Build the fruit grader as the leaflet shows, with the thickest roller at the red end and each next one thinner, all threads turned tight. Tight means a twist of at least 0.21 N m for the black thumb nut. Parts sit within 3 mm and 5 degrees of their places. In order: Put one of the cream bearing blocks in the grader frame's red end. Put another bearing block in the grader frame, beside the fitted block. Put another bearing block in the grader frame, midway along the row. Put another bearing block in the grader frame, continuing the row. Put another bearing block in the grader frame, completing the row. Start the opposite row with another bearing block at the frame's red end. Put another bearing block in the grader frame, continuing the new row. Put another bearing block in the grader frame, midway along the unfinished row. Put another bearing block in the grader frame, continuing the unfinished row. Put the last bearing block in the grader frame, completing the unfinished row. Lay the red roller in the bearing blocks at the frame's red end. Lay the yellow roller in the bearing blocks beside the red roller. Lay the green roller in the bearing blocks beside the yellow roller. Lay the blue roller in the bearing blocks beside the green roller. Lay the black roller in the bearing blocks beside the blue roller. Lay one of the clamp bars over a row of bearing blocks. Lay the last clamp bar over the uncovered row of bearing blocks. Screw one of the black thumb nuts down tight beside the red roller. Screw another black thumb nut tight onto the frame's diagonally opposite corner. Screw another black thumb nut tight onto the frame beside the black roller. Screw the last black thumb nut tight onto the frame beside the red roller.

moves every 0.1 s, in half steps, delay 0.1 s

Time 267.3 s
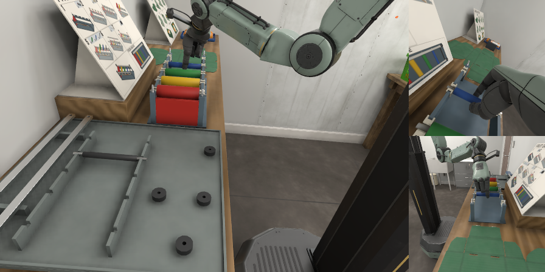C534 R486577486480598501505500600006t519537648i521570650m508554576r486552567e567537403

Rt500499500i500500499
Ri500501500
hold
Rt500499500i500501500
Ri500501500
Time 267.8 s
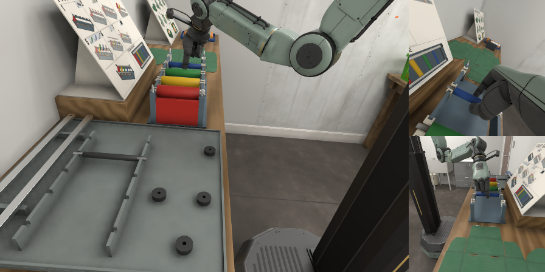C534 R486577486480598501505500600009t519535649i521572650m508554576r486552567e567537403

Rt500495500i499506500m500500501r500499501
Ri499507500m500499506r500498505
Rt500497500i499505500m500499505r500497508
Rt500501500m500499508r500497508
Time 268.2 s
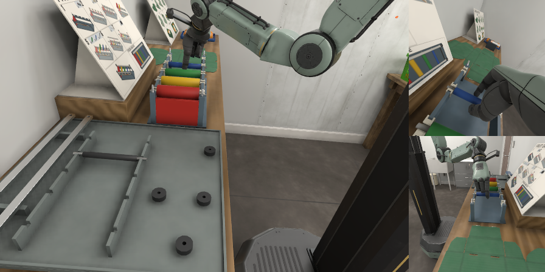C534 R486577486480598501505500600015t519531649i521577650m508553578r487551569e567537403

R500488500m500500505r500499506
R499468498t500502500m500501505r500500504
R493446488m500500503
R485430470m500500503r500500502
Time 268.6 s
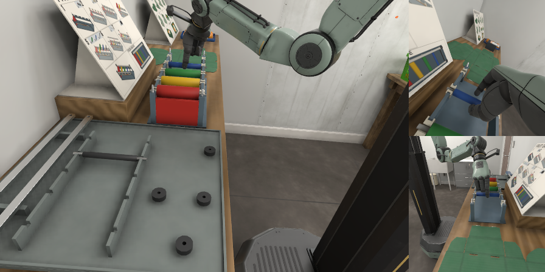C534 R486573486480598501505500600015t519532649i520579650m508553585r487549578e567537404

R471440438
R455472406m500500502
R446500386
R442512381
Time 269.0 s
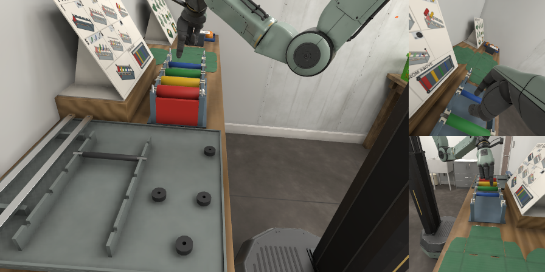C534 R480562473480598501505500600014t519533649i520579650m508553588r487549580e563536400

R445516382
R445518384498498501500
R448518385
R449516383
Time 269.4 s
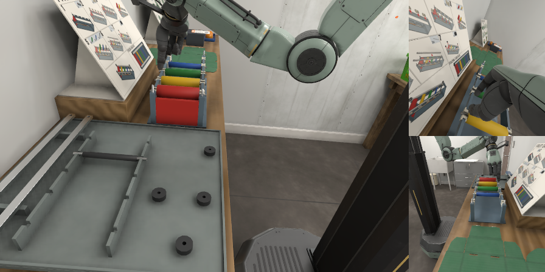C534 R467565447480598502505500600014t519533649i520579650m508552589r487549580e560537391

R457516381
R467516379
R478516374497498499500
R487516375
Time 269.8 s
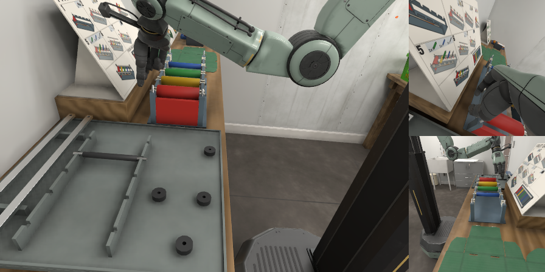C534 R458569421480598501505500600014t519533649i520579650m508552589r487549580e555535383

R492516375
R493516372500498500500
R493516372
R492516375
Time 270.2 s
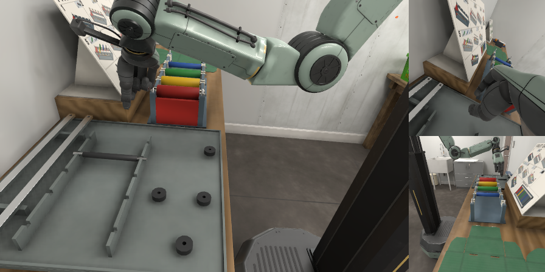C534 R456572392480598502504499600014t519533649i520579650m508552589r487549580e554534373

R492518386
R493522398497498499500
R496530425
R498536460
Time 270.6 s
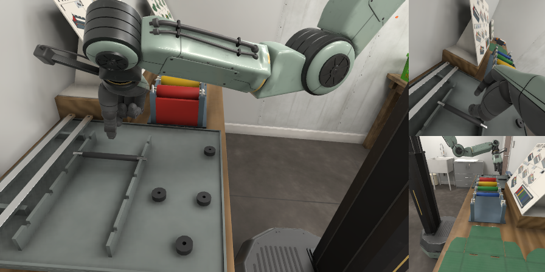C534 R454577367480598502504499600014t519533649i520579650m508552589r487549580e550531362

R499530483
R500514496
R500502500
hold
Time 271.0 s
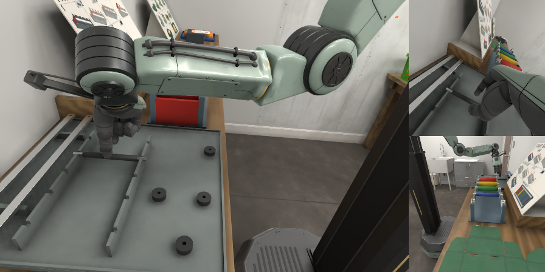C534 R454583361480598501503500600014t519533649i520579650m508552589r487549580e549530360

hold
R497512503
R492530508
R491540510
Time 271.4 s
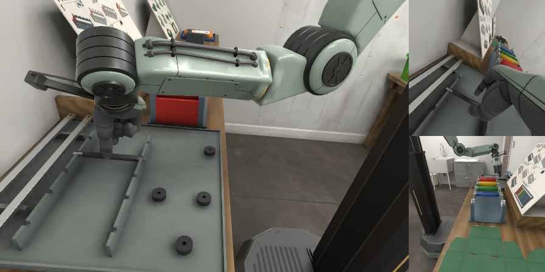C534 R454584361480598501503500600014t519533649i520579650m508552589r487549580e549530360

R491538510
R494526507
R499510503
R500502500
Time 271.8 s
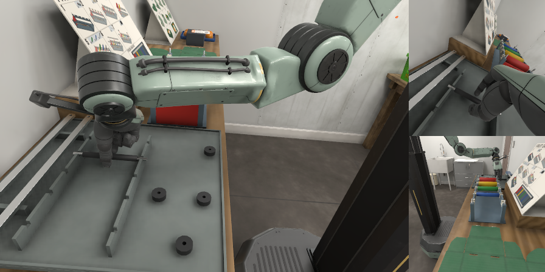C534 R452592363480598501503500600014t519533649i520579650m508552589r487549580e547529361

hold
Ri500499500
Rt500504500i500495500
R500500500500502500500t500505500i500494500
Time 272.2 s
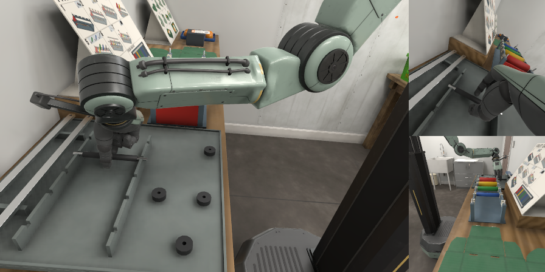C534 R452592363480598501503500600013t519533649i520579650m508552589r487549580e547529361

Rt500505500i501494500
Rt500504500i501494500
Rt500504500i501494500
Rt500504500i501494500
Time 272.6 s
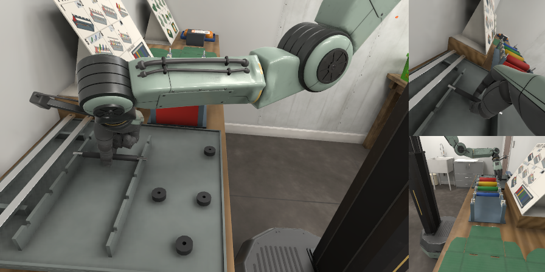C534 R452592363480598501504500600004t519539649i521571651m508552589r487549580e547529361

Rt500500499i500498500
Rt501506498i501493497m500500499r500500499
Rt501511496i502487495m500500496r500500496
Rt502515496i503484494
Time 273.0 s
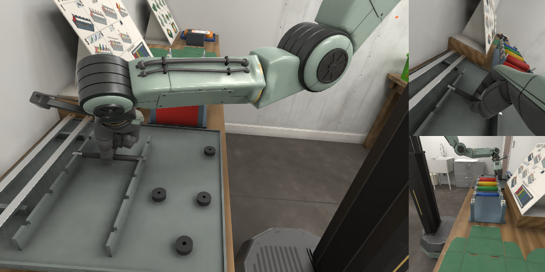C534 R452592363480598501504500600001t520540648i522569650m508552589r487549579e547529361

R500484500m500500496r500500496
R500464500t501514496m500500496r500500497
R500436500m500500496r500500497
R500412500m500500496r500501497
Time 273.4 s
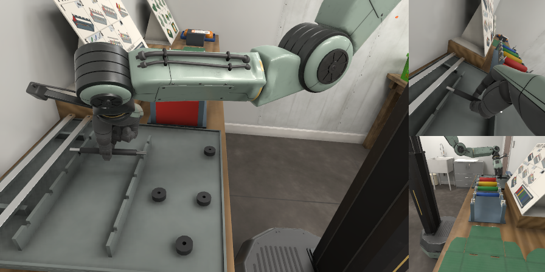C534 R452586363480598501504500600000t519541648i522568650m508553583r487549574e547529361

R502394510
R507386527t503514496m500500496r500501497
R515410559500498500500
R522450597m500501497r500501497
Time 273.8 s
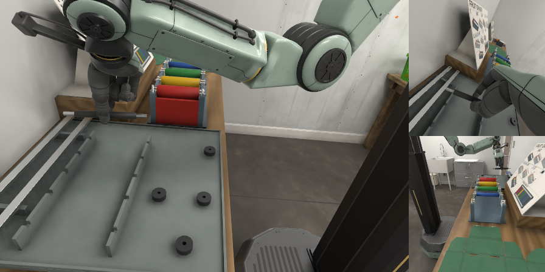C534 R452563367479598500503500600000t519541648i522568650m508553578r487550571e547529361

R529482623
R530500629
R531508626r500501499
R530508624502500499500
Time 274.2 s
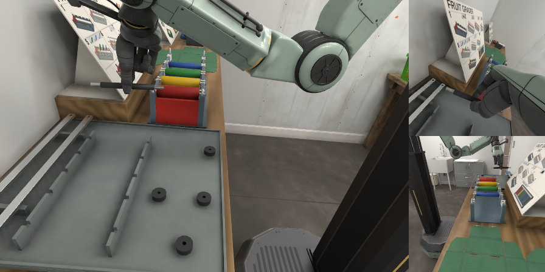C534 R459560394480598500503501600001t519541648i522568650m508554576r486551568e553534372

R529508623
R530508624
R531508626
R531508626
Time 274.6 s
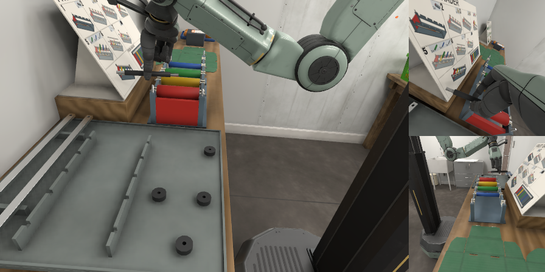C534 R465562421480598500502501600001t519541648i522568650m508554576r486552568e559537382

R531508626
R530508624503498501500
R530508624t504514496
R531508626
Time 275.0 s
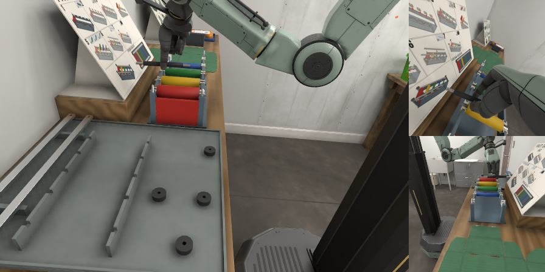C534 R472564449480598499501501600001t519541648i522568650m508554576r486552568e563538391

R531508626
R528508625
R528508625
R530508624
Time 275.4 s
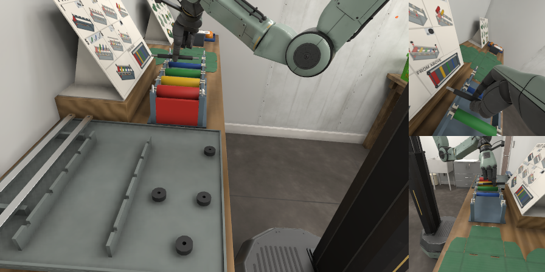C534 R479566477480598499501501600001t520541648i522568650m508554576r486552568e563536401

R529508616
R524508605
R517514580
R511522552
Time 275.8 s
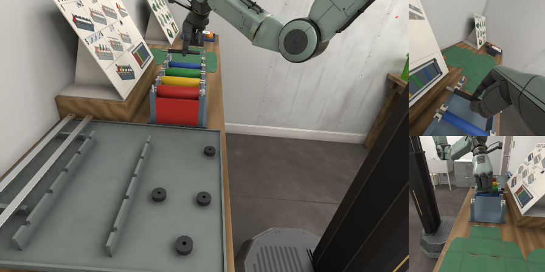C534 R485568501480598499501501600001t520541648i522568650m508554576r486552568e562532413

R507520527
hold
hold
R499500498
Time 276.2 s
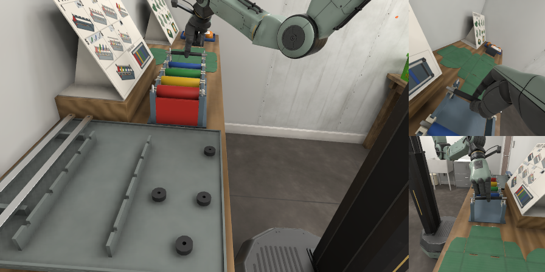C534 R486571506480598500501500600001t520541648i522568650m508554576r486552568e562531416

hold
hold
hold
R500500500500504500500
R501500502500508500500
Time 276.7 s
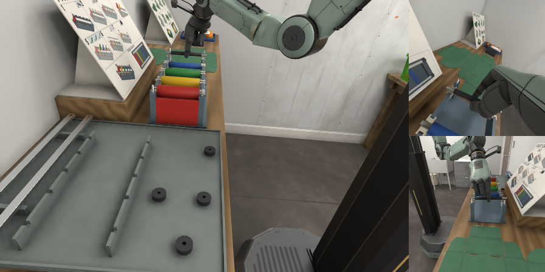C534 R486571506480598500501500600001t520541648i522568650m508554576r486552568e562531416

R501500502500508500500
R501502502500508500500
R500506500t504515495i501486495
R500508500
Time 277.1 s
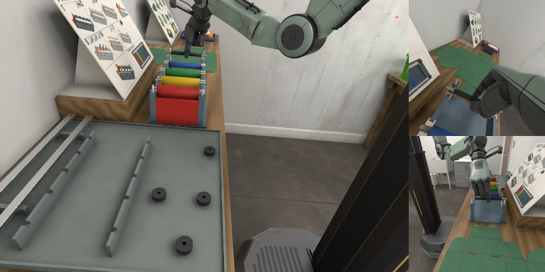C534 R486572507480598501508500600001t520541648i522568650m508554576r486552568e561530416

R500508500
R500508500
R500508500
R502510499
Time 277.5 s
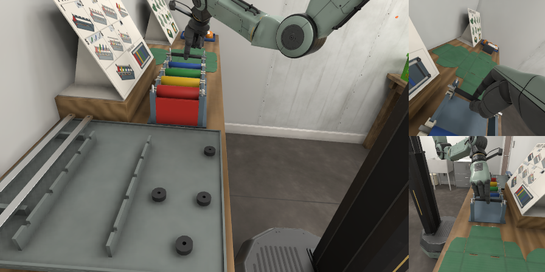C534 R486574507480598502508500600001t521541648i522568650m508554576r486552568e561530416

R501512497
R500510500
R500508500
R500506500
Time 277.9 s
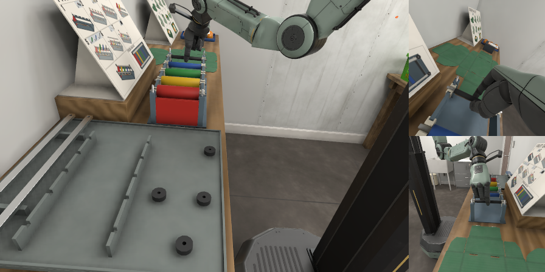C534 R486576507480598502508500600001t520541648i522568650m508554576r486552568e561531416

R500504500
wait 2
Rt502510497i501490497
Rt501503499i501497499
Rt500499500i500501500
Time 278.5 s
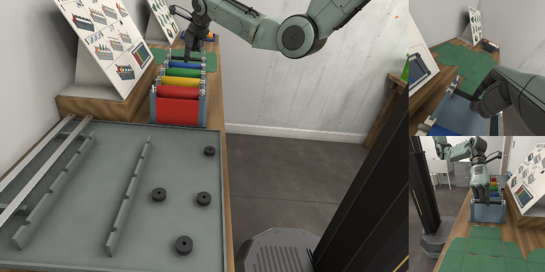C534 R486577507480598502508500600001t520541648i522568650m508554576r486552568e561531416

hold
Rt500499500
Ri499501500
Rt500497500i499504500
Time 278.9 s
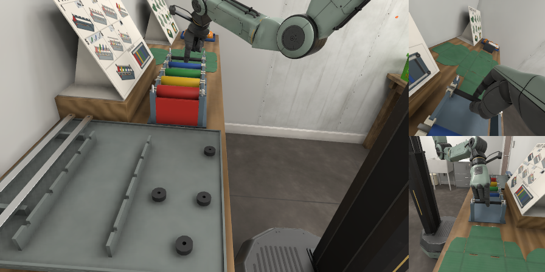C534 R486577507480598502508500600003t520539648i522570650m508554576r486552568e561531416

Rt500494500i499509499m500498503r500498504
Rt500495500i499507499m500500505r500499506
Rt500498500i499504500m500497507r500499506
R500496500t500501501m500500508r500499507
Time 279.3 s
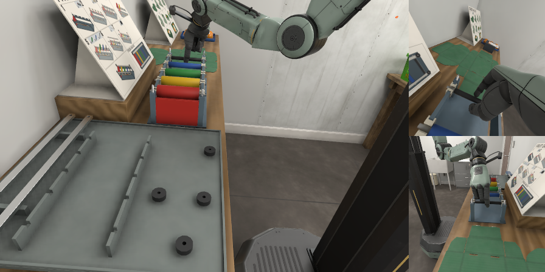C534 R486577507480598502508500600011t519534648i521577649m508552579r487550571e561531416

R500480500
R498460494t500501500i500499500m499502504r500499504
R491450480m499500503
R486454467m500500503
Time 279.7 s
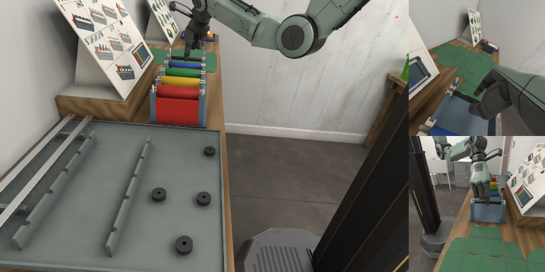C534 R486573506480598502508500600011t519535649i520578650m508552587r487549578e561531416

R481476460m500500502r500500501
R481498462
R488506477
hold
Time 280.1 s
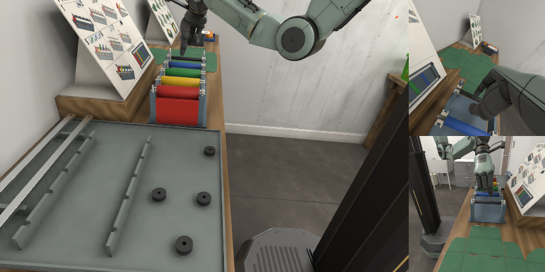C534 R482567498480598502508500600011t519535649i521577650m508552590r487549580e560531413

hold
hold
Ri500501500
Rt500494502i500508502m500500506
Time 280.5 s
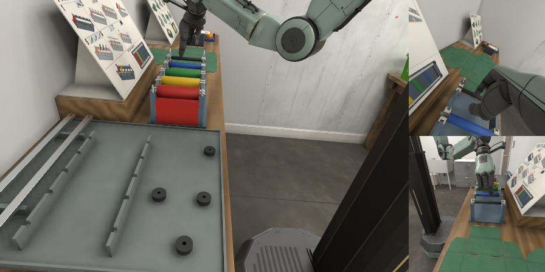C534 R482567498480598502508500600011t519535648i521577650m508552590r487549580e560531412

Rt499479503i500523503m499505526
Rt500463501i504533501m498531550
Rt500461497i508535497m498564550
Rt501473496i508523497m500559530
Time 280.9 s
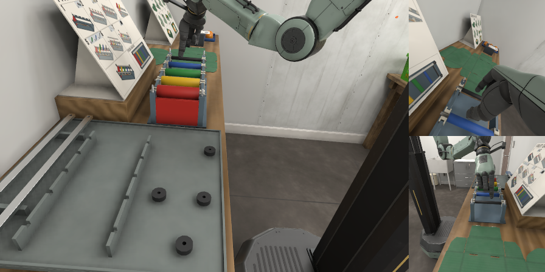C534 R482567498480598502508500600046t519515652i521600653m506559620r487549580e560531412

Ri506512498m503536508
Rt500495499i503505499m502518500
hold
hold
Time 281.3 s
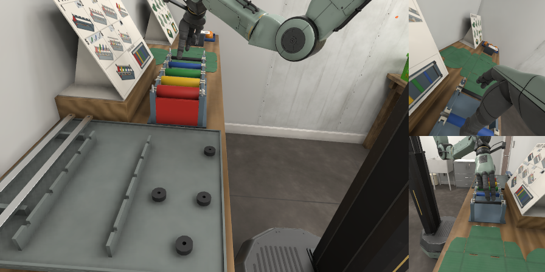C534 R482567498480598502508500600115t520488648i530624650m508620650r487549580e560531412

hold
R500478496500498500500t500506501i500498500m500497500
R501460487500494500500t500510501i500495500m500493500
R502458455502488499500t500512501i500492500m500490500
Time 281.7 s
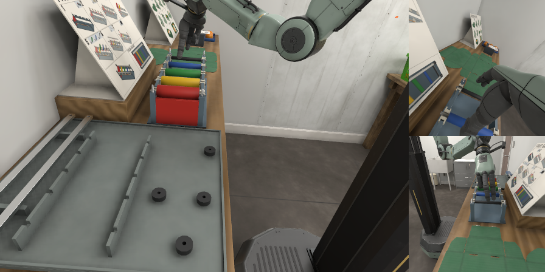C534 R482565497480598502507500600115t519488648i530624650m508625650r487549580e560531412

R506466419502482499500t500511500i501493499m500490500
R506478393504478498500t500510500i501494498m500490500
R504490378503472497500t500510500i500494499m500490500
R493496374503468497500t500511500i500492500m500489500
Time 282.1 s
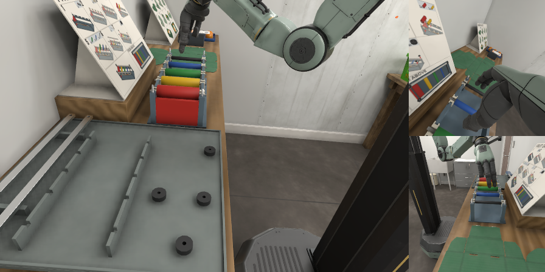C534 R483558482480598501495497600090t519504649i531612650m508612650r487549580e565536404

R479498376504466498500t500511500i500490500m500489500
R462498381504464498500t500510500i500490500m500489500
R448496385503462497500t500510500i500490500m500489500
R441496388503460497500t500509500i500489500m501489500
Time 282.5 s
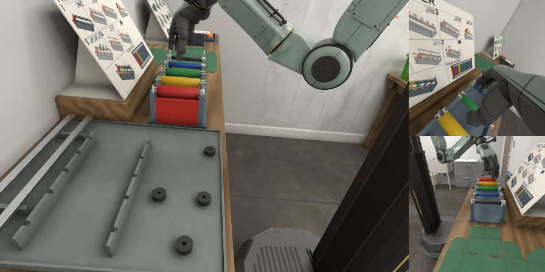C534 R479557455482598501470494595064t519516649i531601650m508598650r487549580e572541393

R438496387504460498500t500508500i500489500m501489500
R438496387504458498500t500509500i500489500m500489500
R438496387504458498500t500509500i500489500m500490500
R436496388504458498500t500504500i500494500m500495500
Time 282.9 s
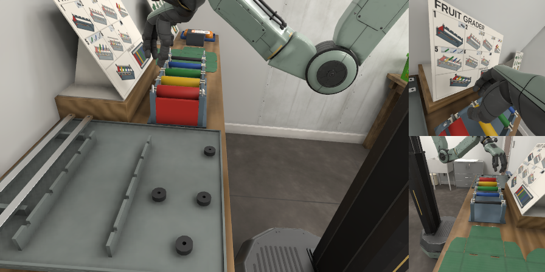C534 R466556430484599500443491581039t519527649i531587650m508584650r487549580e570541387

R436496388506458498500t500503500i500495500m500497500
R439496389506458498500i500499500
R439496389504458498500t501506498i500497499m500496499r500500498
R439496389504460498500t500502500i500498500m500499500r500499500
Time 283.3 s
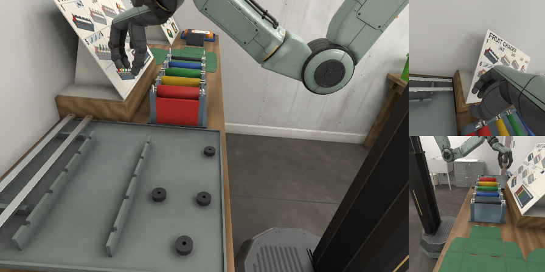C534 R452555405487599500420489559027t519533649i531580650m508578650r487549580e564539383

R436494388504462498500t500504499i500498500m500499500r500500499
R435494386502462499500t500498501i500501501m500502501r500500501
R438496387502464499500t500499500i500499500
R438496387504468500500
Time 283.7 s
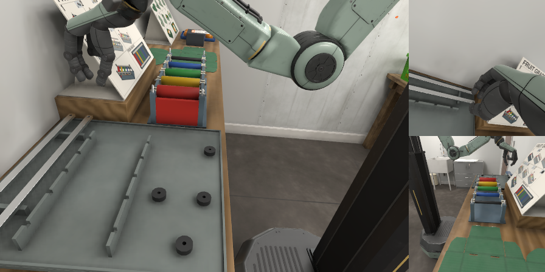C534 R439554381489599500406490533022t520536648i531578650m508577650r487548579e553535378

R439500389503470501500i500499500
R445526398502474499500
R452554414502478499500
R470576445501486502500
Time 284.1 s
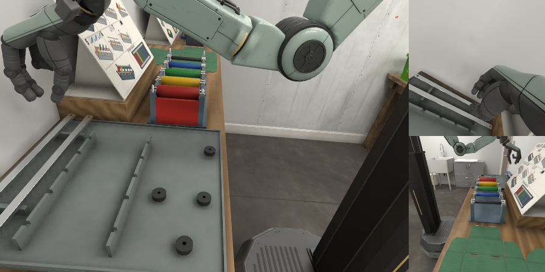C534 R426556357491600501401491511024t520535648i531577650m508578650r487548580e542528371

R486584478499492503500
R498576494
R500556500
R500532500
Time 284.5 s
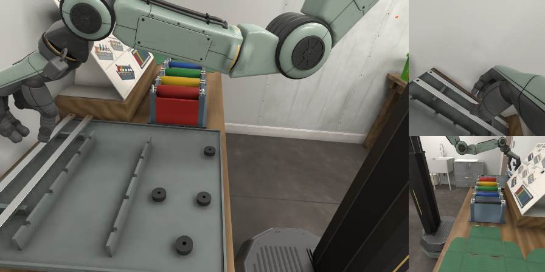C534 R421572350491600501400491503024t520535648i531577650m508578650r487548580e541526369

R500510500
hold
hold
R501516502
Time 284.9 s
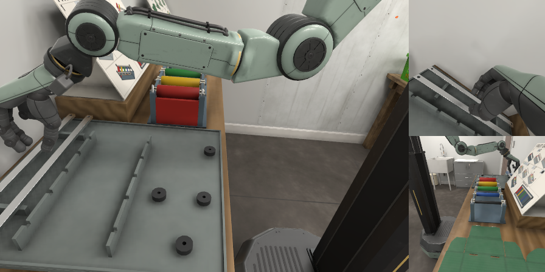C534 R421576349490600500401490503024t520535648i531577650m508578650r487548580e542527369

R500530500
R500538500
R500540500
R500542500
